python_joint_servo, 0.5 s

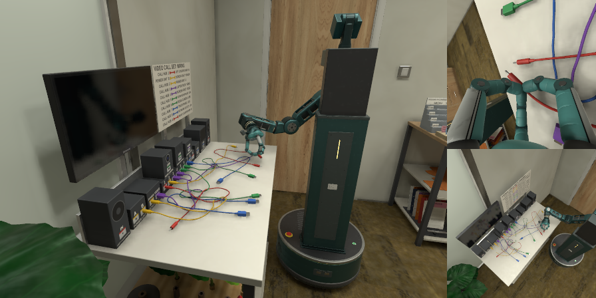R joints -107 42 65 79 -107 103, -234 392 43, -49 -30 -82, 70 42 -58, 1, tips 0 -7 134, 9 5 137, -8 5 137. Torso joints 547. Base. Camera -1456 287 535, 91 22 -35, 23 -97 -1
arm.servo_j([-1.867, 0.725, 1.140, 1.386, -1.875, 1.802])
arm.gripper.move(0.001)
arm.move_thumb(0.000, -0.007, 0.134)
arm.move_index(0.009, 0.005, 0.137)
arm.move_middle(-0.008, 0.005, 0.137)
torso.move(0.547)
base.move(0.000, 0.000, 0.000)

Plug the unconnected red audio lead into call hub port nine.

arm.servo_j([-1.689, 0.534, 1.534, 1.291, -1.594, 2.081])
arm.gripper.move(0.000)
arm.move_thumb(0.000, 0.000, 0.130)
arm.move_index(-0.005, -0.003, 0.125)
arm.move_middle(0.007, -0.004, 0.124)
